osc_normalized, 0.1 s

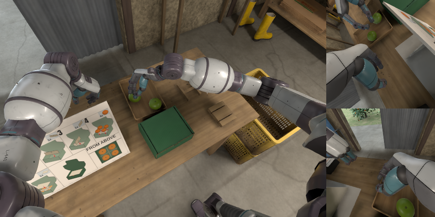R 712 -63 140, -5 62 -78, 97 -15 -19, 15, tips 21 40 153, 29 76 154, 6 76 154. L 818 141 156, 24 43 -87, 15 87 47, 37, tips 22 -29 153, 30 -86 154, 6 -86 155. Base. Camera 260 201 910, 34 -36 -87, -67 -75 5

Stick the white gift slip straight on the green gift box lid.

[0.000, 0.000, 0.000, 0.000, 0.000, 0.000, 0.73, 0.000, 0.000, 0.000, 0.000, 0.000, 0.000, 0.000, 0.000, 0.000, 0.060, 0.136, -0.020, 0.016, 0.026, 0.037, 0.38, 0.000, 0.000, 0.000, 0.000, 0.000, 0.000, 0.000, 0.000, 0.000, 0.000, 0.000, 0.000]
